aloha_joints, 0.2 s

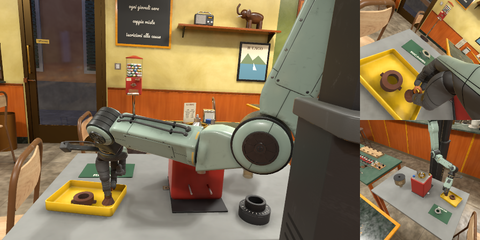R joints -76 11 82 -35 -75 65, 318 496 56, 4 1 -100, 97 25 4, 19, tips 20 36 149, 31 75 150, 8 74 150, -13 49 71. Torso joints 714. Camera -325 216 418, 97 11 -21, 12 -99 5
[-1.321, 0.197, 1.434, -0.618, -1.312, 1.135, 0.16, 0.020, 0.036, 0.149, 0.031, 0.075, 0.150, 0.008, 0.074, 0.150, -0.013, 0.049, 0.071, 0.714]

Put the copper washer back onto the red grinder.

[-1.320, 0.194, 1.513, -0.604, -1.369, 1.082, 0.04, 0.020, 0.043, 0.147, 0.030, 0.072, 0.149, 0.008, 0.072, 0.148, -0.013, 0.050, 0.069, 0.714]
